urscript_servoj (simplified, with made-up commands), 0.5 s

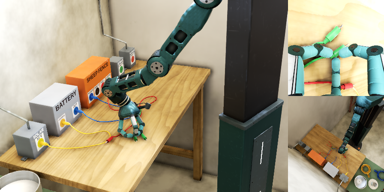R joints -29 27 40 -13 -100 -77, 331 185 5, -50 21 -84, -6 96 27, 15, tips 0 -16 135, 13 8 135, -13 8 135. Torso joints 802. Base. Camera -778 1031 983, 67 -56 -49, -66 -75 -6
servoj([-0.5139, 0.4799, 0.6928, -0.2338, -1.7388, -1.3361])
rq_move(229)
set_thumb([0.000, -0.016, 0.135])
set_index([0.013, 0.008, 0.135])
set_middle([-0.013, 0.008, 0.135])
set_torso([0.802])
set_base([0.000, 0.000, 0.0000])

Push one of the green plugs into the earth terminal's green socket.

servoj([-0.5137, 0.4816, 0.6869, -0.2341, -1.7367, -1.3355])
rq_move(255)
set_thumb([0.000, -0.011, 0.137])
set_index([0.012, 0.007, 0.136])
set_middle([-0.009, 0.005, 0.136])
set_base([0.000, 0.000, -0.0001])
